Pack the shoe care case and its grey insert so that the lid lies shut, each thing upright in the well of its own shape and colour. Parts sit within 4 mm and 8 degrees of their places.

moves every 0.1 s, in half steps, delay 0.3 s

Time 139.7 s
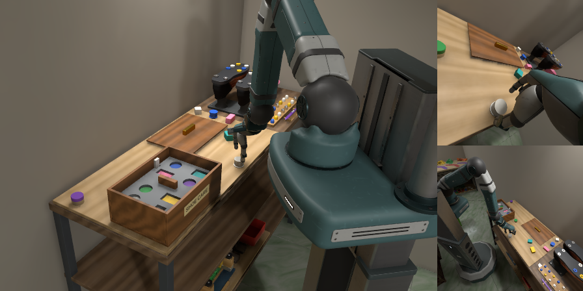C530 R525678548500600502477498597044t515507625i515587625m507544574e539539505

R502528501t500503500i500495500
R500516500t500503500
Rt500503500i500498500
Rt500503500
Rt500503500i500496500
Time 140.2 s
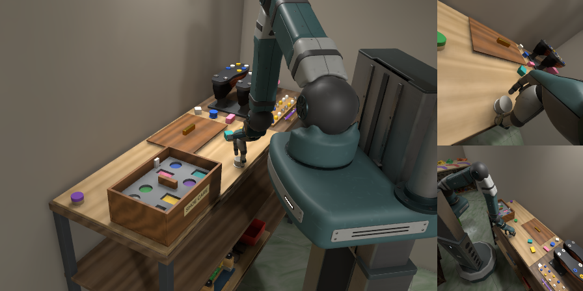C530 R525683549500600502477498597038t515510625i515582625m507544574e538545508

Rt500502500i499500500
Rt500505500i500495500
Rt500501500i500502500
hold
Rt500505500i500495500
Rt500505500i500495500
Ri500495500
Rt500505500i500495500
Rt500505500i500495500
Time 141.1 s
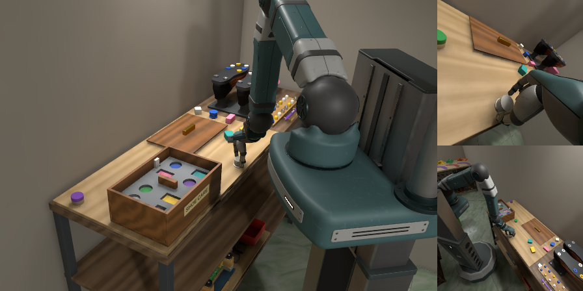C530 R525685549500600502477498597029t515517625i515577625m507544574e538545508

Ri500495500
Rt500503499i500497499
Rt500509498i501491498m500500498
Rt501515496i502485496m500500497
Rt501516496i502485496m500500497
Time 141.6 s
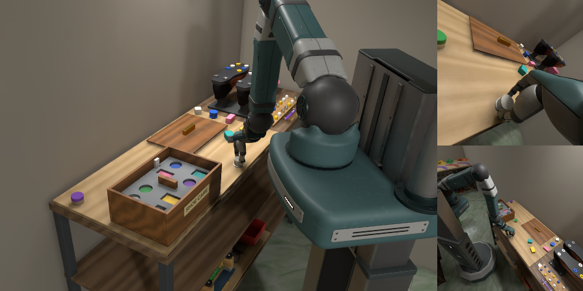C530 R525685549500600502477498597019t515523625i515570626m507544574e538545508

R500496500t501516496i502484496m500500497
R500478500m500500497
R498456496m500500497
R488426486500496500500m500500497
R474404475500492500500
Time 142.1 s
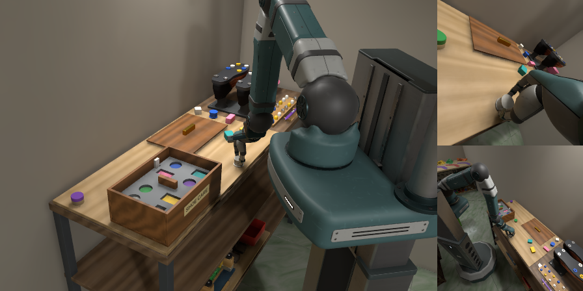C530 R525684549500600502477498597017t515524624i515569625m507544570e538545508

R455400456500488500500m500500497
R440412440500482500500
R424430428500476500500m500500497
R416446419498474499500
R411462413497470500500
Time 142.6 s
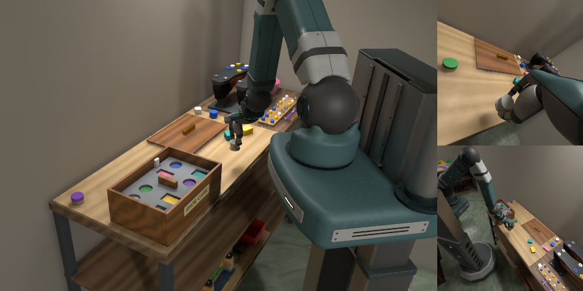C530 R519663542499600503470497595017t515524624i515569625m507544566e538528497

R407474410499468502500m500501499
R404484408499466502500
R403492407499466502500
R401498405499464502500
R399500404499464502500
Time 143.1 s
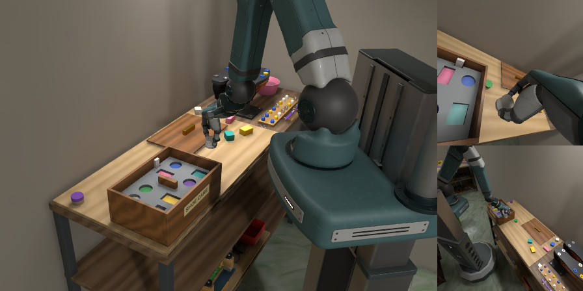C530 R498652521499600503447497585018t515524624i515569625m507544563e529515479

R402500404499464502500
R402502404499464502500
R404506405500464500500
R407512407499466502500
R415522413499470502500
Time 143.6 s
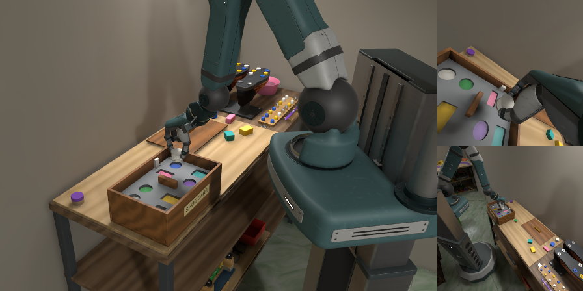C530 R474651497498600502423497564018t515524624i515569625m507545563e518513468

R422532421499474502500
R440546437497480500500
R457554455497488500500
R475548474499492502500
R488536486
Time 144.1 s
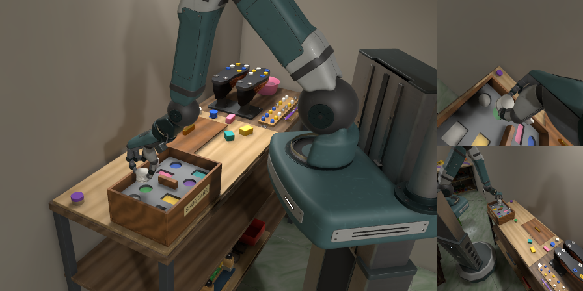C530 R454656477498600502409498542018t515524624i515569625m507545563e505518458

R496520495
hold
hold
hold
hold
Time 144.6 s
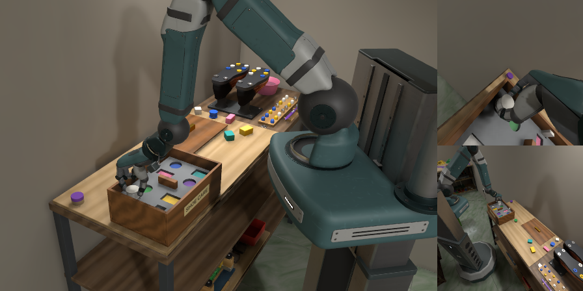C530 R449665472498600501407497537018t515524624i515569625m507545563e495527458

R501500498498502499500
R501500498497504498500
R501502498
R500504500498502499500
R500504500
R500504500
R500504500
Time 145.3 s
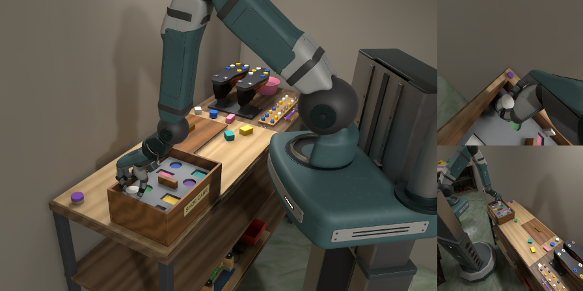C530 R449665472498600499408499539018t515524624i515569625m507545563e495527457

R500506500
R500508500
R500510500
R500510500
R500506500
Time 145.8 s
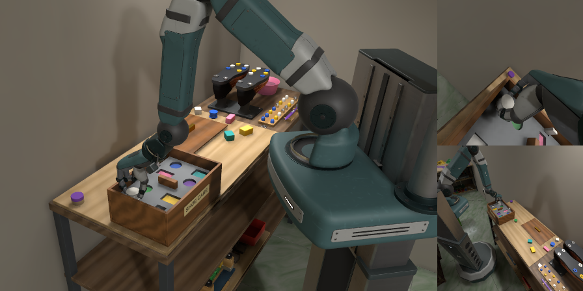C530 R449666472499600499408499539018t515524624i515569625m507545563e495528458

hold
hold
Rt501511498i502487497
R500498500t500504499i500496499
R500496500t500499500i500501500
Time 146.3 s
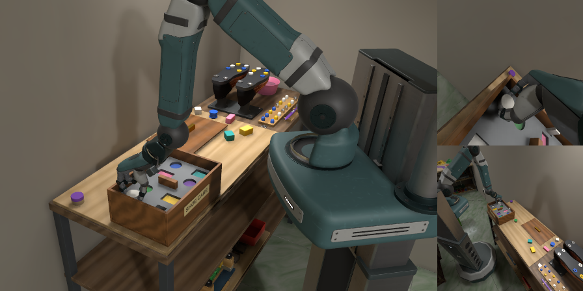C530 R449668472499600499408499539018t515524624i515569625m507545563e493529458

R502492501t500497500i500503500
R505478506502502501500t500495500i500505500
R511462516t500495500i500505500m500499505
R525454539504506501500m500498507
R542458567508510499500m500498508
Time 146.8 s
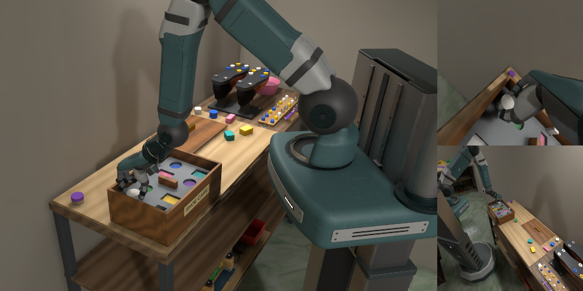C530 R450667472499600499408499539021t515522624i515572625m507545563e494529458

R555472587510514497500m499500506
R563484600510516497500m499501505
R568494606512516497500
R570498610514516495500
R571500611514516495500
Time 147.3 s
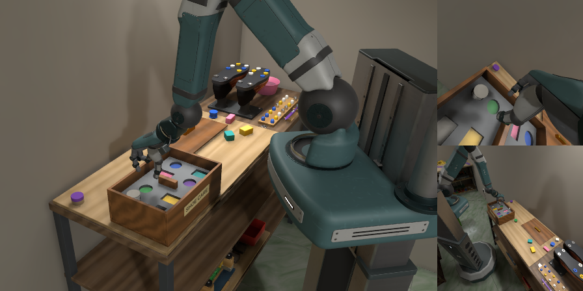C530 R459658487499600505412497547027t515518624i515576625m506543572e504521462

R572502614512516494500
R572502614512516494500
R573502613512516494500
R573500613513514492500
R572500614512512491500
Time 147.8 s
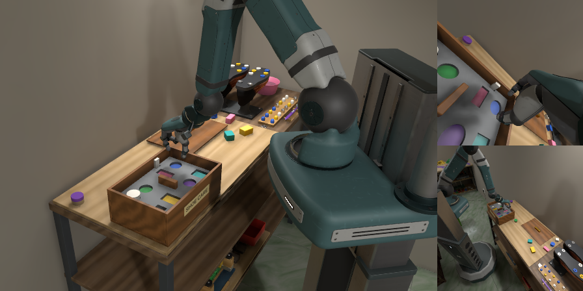C530 R476657515505599515419495559028t515517624i515576625m506544574e514521475

R573500613512512491500
R573502613510512490500
R573500613510510490500
R573500613511508488500
R571500611511506488500
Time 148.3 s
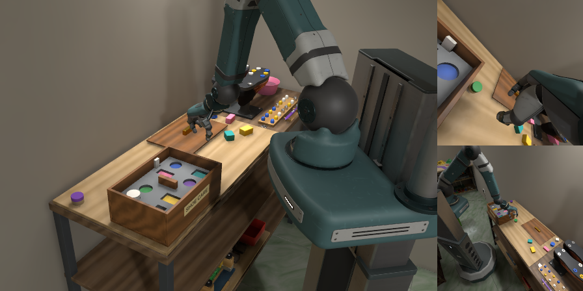C530 R494657544513596524427494568028t515517624i515576625m506544574e524524487

R571502611511506488500
R571504609508506489500
R571506609508504489500
R569514607508504489500
R568526606508502489500
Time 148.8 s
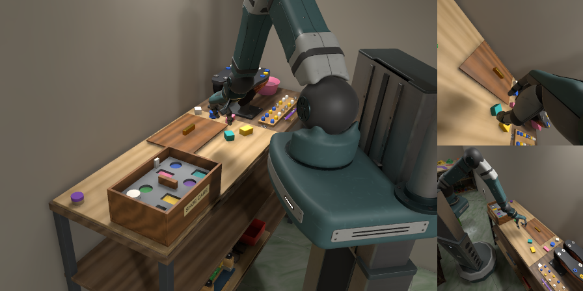C530 R510658570523592530430495572028t515517624i515576625m506544574e534531498

R561544599508500489500
R552558584507500490500
R537566558505500494500
R524566535504500495500
R510554517
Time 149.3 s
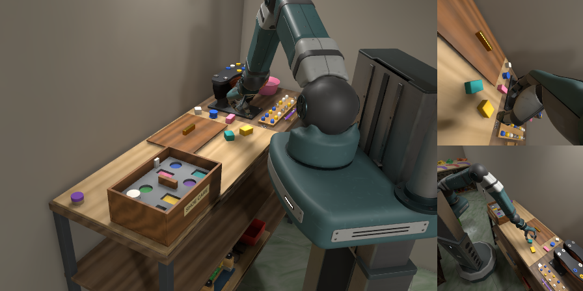C530 R529665600535587535432497574028t515517624i515576625m506544574e542545509

R502538507
R499518502
R498506499
hold
hold
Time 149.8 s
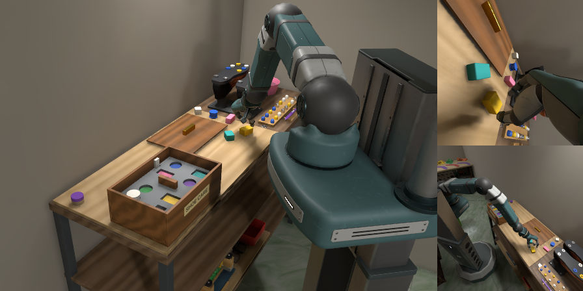C530 R534678607537585536432498574028t515517624i515576625m506544574e544561515

hold
R501516498
R501530498
R501536498
R500528500499502502500
R501518498
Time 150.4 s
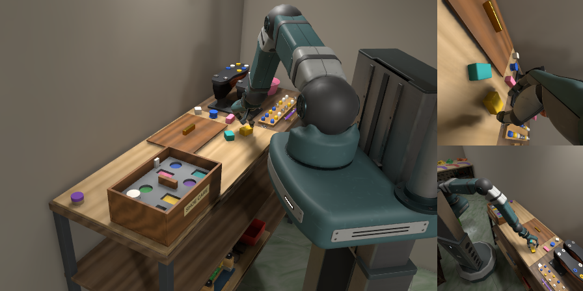C530 R534679607537585537432498574028t515517624i515576625m506544574e544563515

hold
R500500500
hold
hold
Rt500505500i500495500
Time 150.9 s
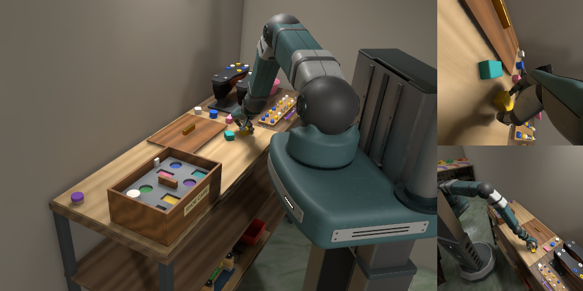C530 R534685606537586536433498574028t515517624i515576625m506544574e544568516

hold
Rt500505500i500495500
Rt500504500i500495500
Rt500504500i500495500
Rt500504500i500495500
Rt500504500i500494500
Rt500503499i500496499
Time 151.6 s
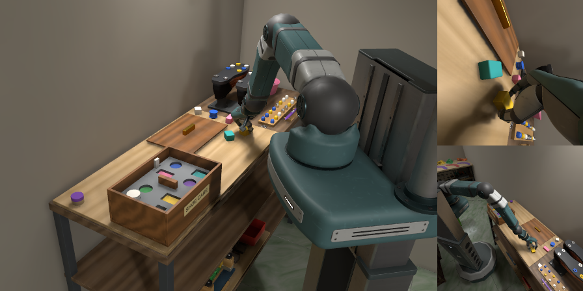C530 R534685606537586536433498574019t515523624i515570626m506544574e544568516

Rt501509498i501490497m500500498
Rt501515496i502485495m501500497
R498488499
R498466499t501516496i502485496m500500497
R490438493500498500500m500500497
R482410481500496500500m500500497
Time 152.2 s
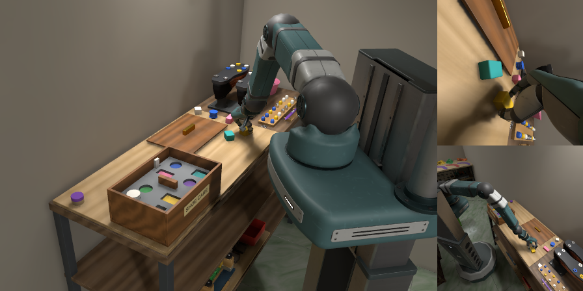C530 R534685606537586536433498574016t515525624i515567625m506544572e544568516

R465398466498492499500m500500497
R449402449498488499500
R434416435498486499500m500500497
R422432424498484499500
R414448418497482498500m500500497
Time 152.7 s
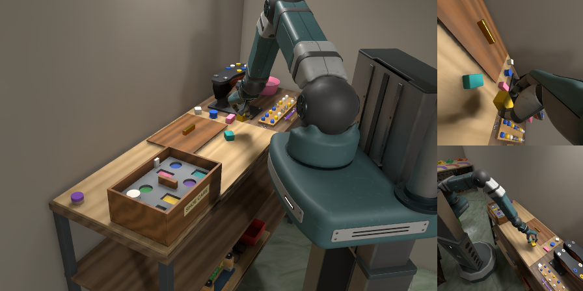C530 R528666601536586537430498571015t515525624i515567625m507544568e542552512

R409460414497480498500
R407472410497478498500
R406480409497478498500m500501499
R404488408497476498500
R403494409498476499500
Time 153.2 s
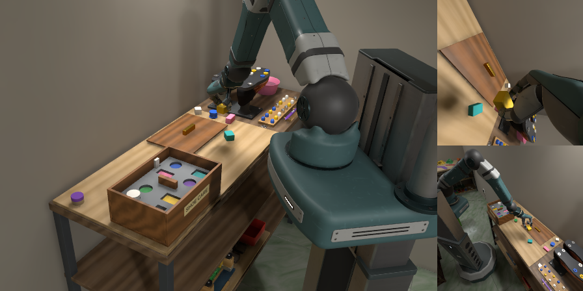C530 R508651581530586542419500559015t515525624i515567625m507544564e534532499

R405498411498476499500
R409498414497476498500
R423500427497480498500
R444500445497486500500
R465500466499492502500
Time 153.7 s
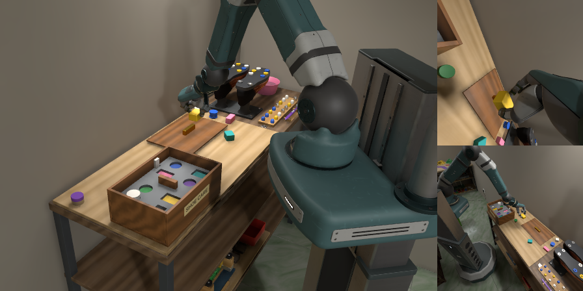C530 R484648558522586546409502540016t515525624i515567625m507545563e524525488

R482500484500496500500
R494500495
hold
hold
B500500502
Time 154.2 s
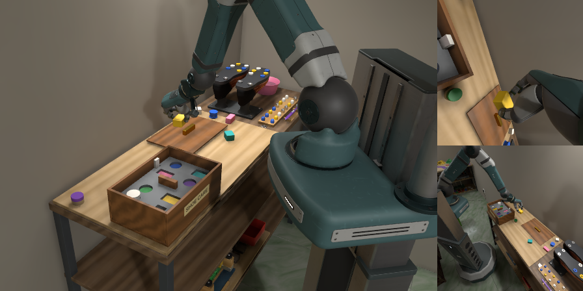C530 R474648548518586547405503531016t515525624i515567625m507545563e519523483

B500500509
R500500500500500500500 B500500521
R498500499 B500500533
B500500543
B500500551
B500500560
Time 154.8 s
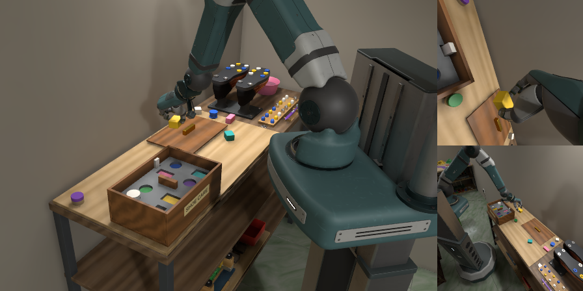C530 R469648545517586547404503528016t515525624i515567625m507545563e517523482

R500498497 B500500567
B500500573
B500500578
B500500581
B500500583
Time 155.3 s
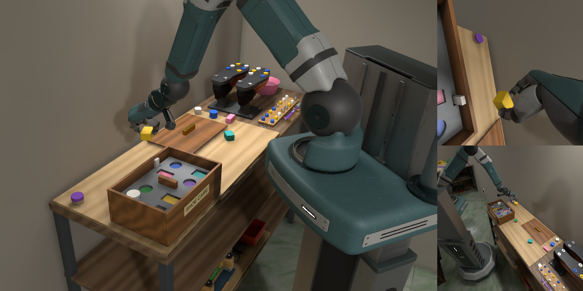C530 R449648521506586550400503507016t515525624i515567625m507545563e509523470

R498500499 B500500583
B500500582
B500500579
B500500575
B500500570
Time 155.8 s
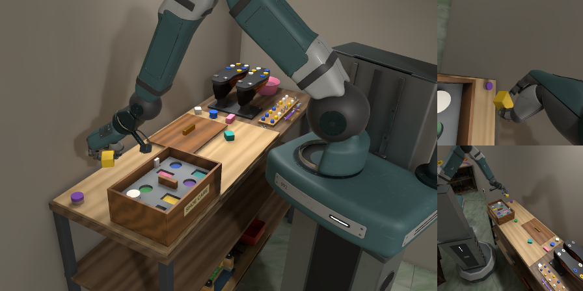C530 R429648481491586549403503478016t515525624i515567625m507545563e502523451

R500500500 B500500563
B500500555
R502500501 B500500545
B500500536
B500500525
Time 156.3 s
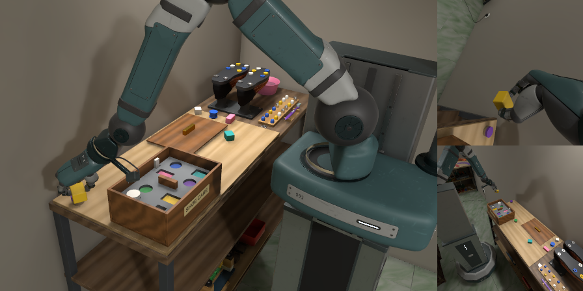C530 R422648444479586546411503454016t515525624i515567625m507545563e500523432

R500500500 B500500514
R499500502 B499500504
B494500500
B485500499
B476500500
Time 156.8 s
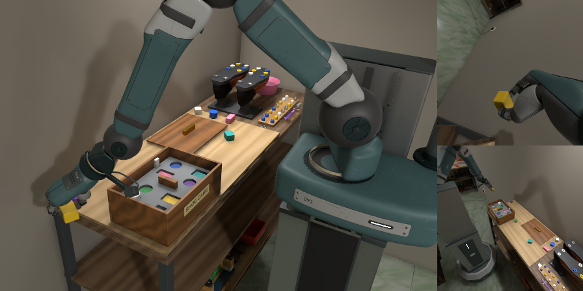C530 R422648429475586544416503445016t515525624i515567625m507545563e501523424

B468500500
B461500501
B454500501
B448500501
B442500501
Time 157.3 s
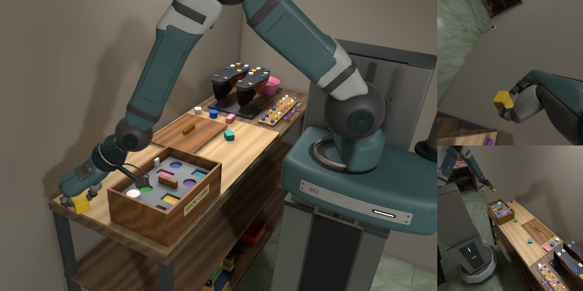C530 R427648439475586544416503445016t515525624i515567625m507545563e505523432

B437500501
B433500501
B430500501
B427500502
B426500502
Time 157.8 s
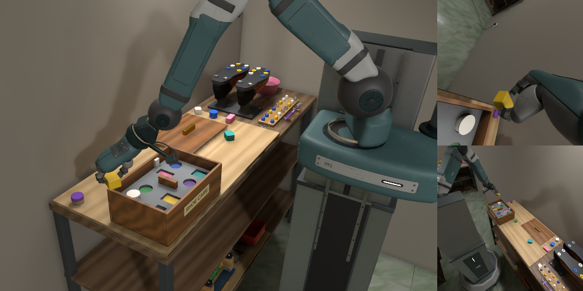C530 R441648465475586544417503445016t515525624i515567625m507545563e518523457

B426500502
B426500501
B427500501
B430500501
B434500501
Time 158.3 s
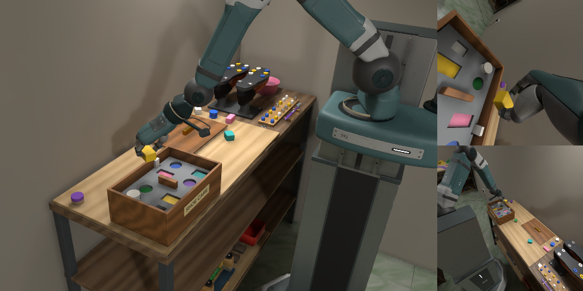C530 R458648498474586543417503445016t515525624i515567625m507545563e536523490

B439500501
B444500501
B450500501
B456500501
B464500501
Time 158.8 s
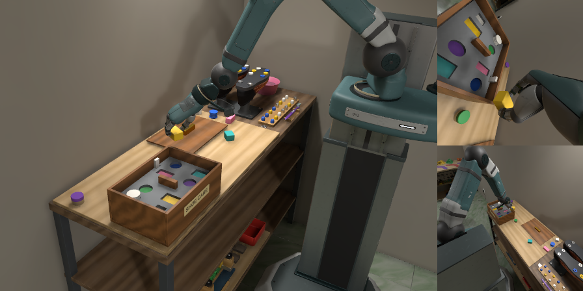C530 R474648529474586543417503444016t515525624i515567625m507545563e552523521

B471500501
B479500501
B488500500
hold
hold
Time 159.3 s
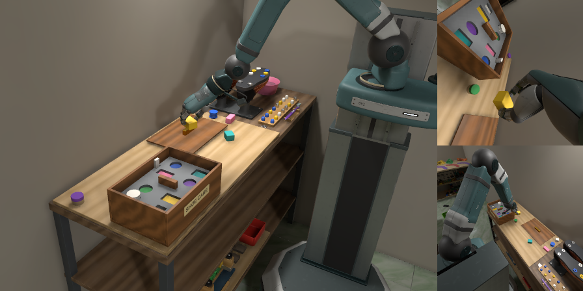C530 R483648546474586543417503444016t515525624i515567625m507545563e562523540

hold
hold
R498498479500496500500
R495500451500490500500
R490500417500484497500
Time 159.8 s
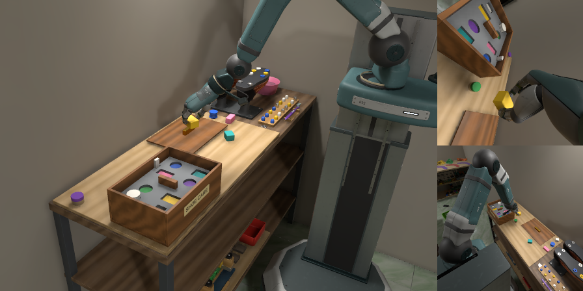C530 R484648547474586543417503444016t515525624i515567625m507545563e563523543

R488500393500480497500
R487498378500476497500
R486500369500474497500
R486500366500476497500
R486502366500476497500
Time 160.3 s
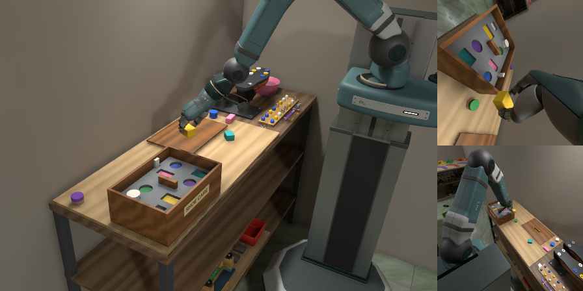C530 R482648529470587540425504434016t515525624i515567625m507545563e563524536

R486506366500476497500
R487514368500478497500
R488526373500480497500
R490538387501482498500
R492550414500486500500
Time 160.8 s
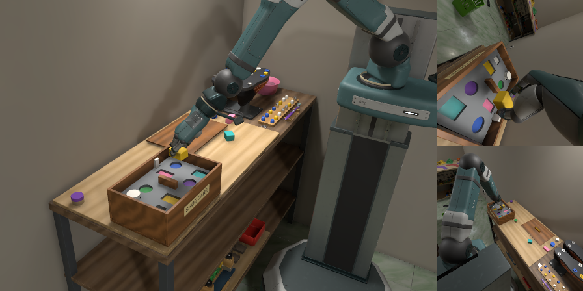C530 R477649496465587534441507420016t515525624i515567625m507545563e561529522

R495558444500492500500
R499550472
R502536487
R502518494
hold
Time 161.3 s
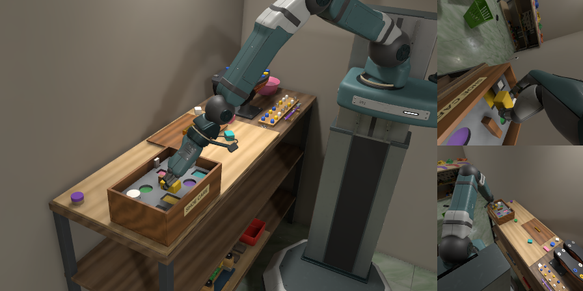C530 R475660474463588530451508413016t515525624i515567625m507545563e557542510

hold
R500500500500500500500
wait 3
R502500501
R503502500
R501504498500500497500
R501504498
R500504500
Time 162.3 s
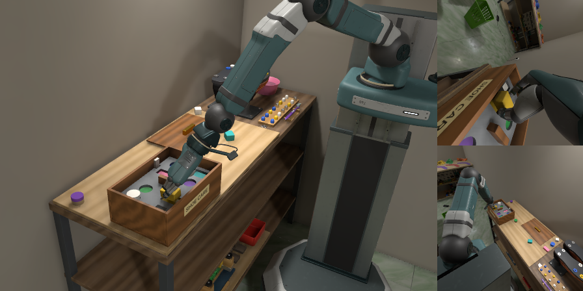C530 R475665473462588529451508413016t515525624i515567625m507545563e556546508

R497506500500500500500
R497508500t502516496i502486496
R500510500
R502510501
R503508500
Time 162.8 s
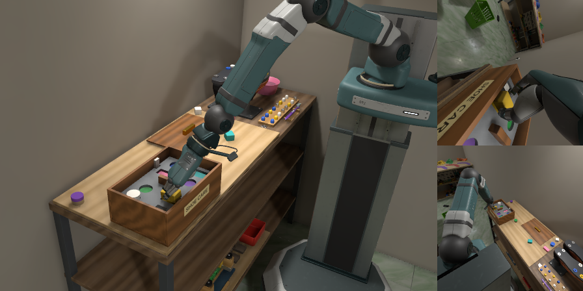C530 R475666472463588529451509413016t515525624i515567625m507545563e555547508

R502504501
hold
hold
hold
R500498500t501508498i501493498
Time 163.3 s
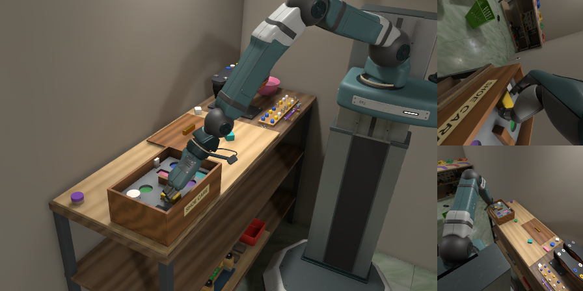C530 R475668472463588530451509413015t515525624i515567625m507545563e555549508

Rt500501500i500499500
R500496500t500498500i500502500
R500492500t500496500i500504500
R501474506498502499500t500491500i500509500m500499503
R501456516497506498500t500491500i500509500m500500506
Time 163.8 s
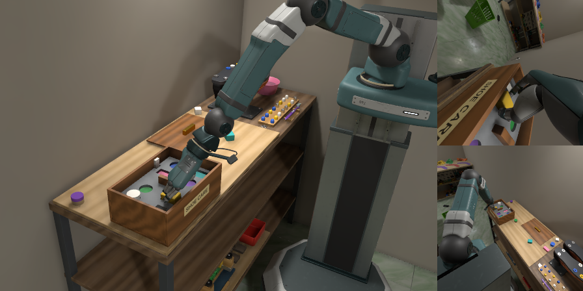C530 R475668473463588530451509413017t515525624i515568625m507545563e555548508

R500444543491518496500t500494500i500506500m500498507
R499444572486530492500t500498500m500499507
R495456596482542491500m500500505
R496472612478548489500
R496486622477552490500m500501502
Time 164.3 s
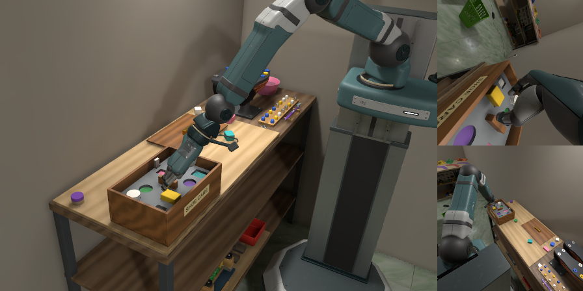C530 R475659478468590529443506418030t515515624i515578625m507543569e557542511

R496494628476556489500
R498498632474558491500
R498500632475558494500
R500508630476556495500
R499520627476556495500
